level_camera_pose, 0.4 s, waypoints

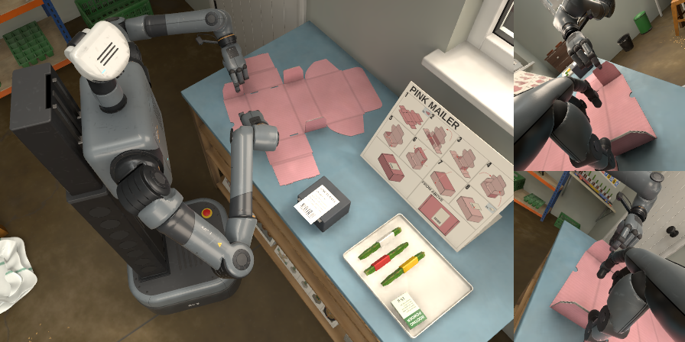R -105 1209 866, -5 97 23, -28 -24 93, 32, tips 16 15 112, 27 84 117, 6 44 75, -13 40 67. L -156 1209 1079, 10 97 -21, -39 23 89, 32, tips 17 -16 112, 27 -84 117, 6 -44 75, -13 -40 67. Base. Camera 1288, -6 86 51, 100 7 0
R474802466495597523472476593032t500500500i500500500m500500500r500500500 L461802520510597479461523589032t500500500i500500500m500500500r500500500 B500500500

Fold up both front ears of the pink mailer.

R472803472492595530473469591035t502497503r500500501 L464804510514593466463537585035t501504504r500500501
